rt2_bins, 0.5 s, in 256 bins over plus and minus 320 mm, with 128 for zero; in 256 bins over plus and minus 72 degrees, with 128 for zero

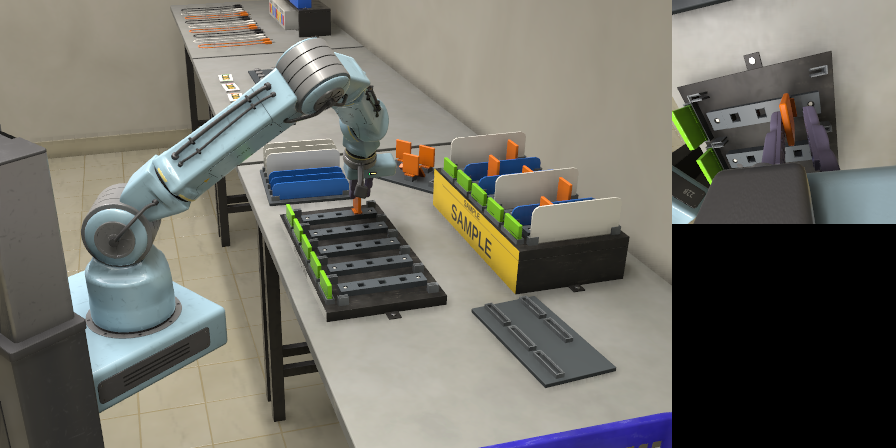R 605 -48 79, 19 29 -94, 84 -55 0, 20. Base. Camera -619 -1114 765, 67 61 -42, 67 -74 -1

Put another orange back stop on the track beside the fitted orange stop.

0 149 137 144 133 121 107 71 128 128 128
